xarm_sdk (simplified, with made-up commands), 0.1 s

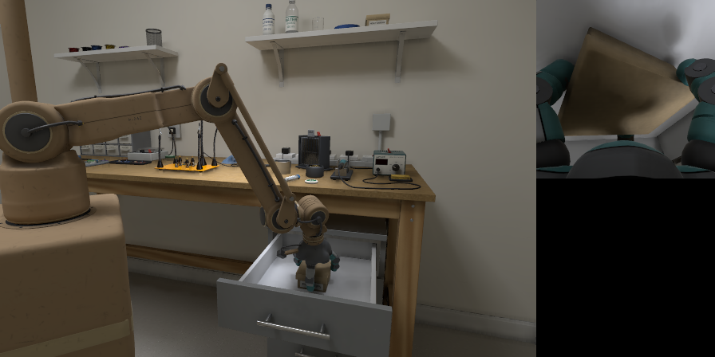R 687 -47 578, 21 22 -95, 68 67 30, 104, tips 0 -61 120, 54 31 120, -54 31 120. Camera 152 -798 1039, 44 88 -19, 89 -45 0
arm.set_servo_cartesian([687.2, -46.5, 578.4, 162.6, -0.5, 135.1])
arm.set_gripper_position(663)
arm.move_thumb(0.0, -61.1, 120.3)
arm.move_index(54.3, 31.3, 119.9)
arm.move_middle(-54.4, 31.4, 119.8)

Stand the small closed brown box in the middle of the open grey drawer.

arm.set_servo_cartesian([687.2, -46.5, 578.2, 162.4, -0.6, 135.0])
arm.set_gripper_position(568)
arm.move_thumb(0.0, -59.1, 120.3)
arm.move_index(49.3, 30.3, 119.9)
arm.move_middle(-49.4, 30.4, 119.8)
